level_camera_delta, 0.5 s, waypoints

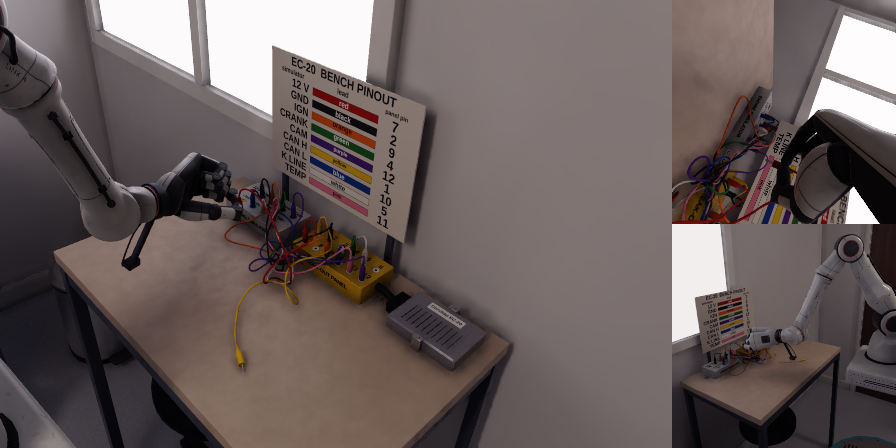R -150 625 960, 91 31 27, -28 0 96, 0, tips 25 55 153, 26 80 156, 9 64 89, -14 61 79, -31 59 72. Base. Camera 778, 4 57 82, 100 -6 0

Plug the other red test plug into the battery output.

R471493576500505500500t503521487i504478486m500500500r500500499l501500501 B500499500
